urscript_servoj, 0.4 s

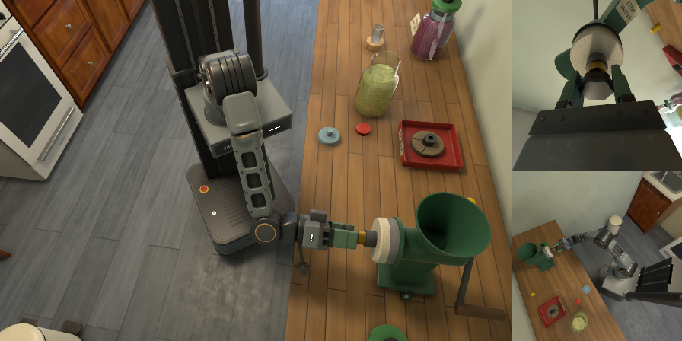R joints 9 47 91 109 74 167, 662 78 175, 55 83 0, -51 34 -79, 45. Torso joints 511. Base. Camera 836 -194 890, -51 18 -84, 41 91 -5
servoj([0.1577, 0.8194, 1.5963, 1.9015, 1.2925, 2.9151])
rq_move(133)
set_torso([0.511])
set_base([0.000, 0.000, 0.0000])

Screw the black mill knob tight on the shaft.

servoj([0.1565, 0.8180, 1.6030, 1.9100, 1.2921, 2.4776])
rq_move(92)
set_base([0.000, 0.000, -0.0002])
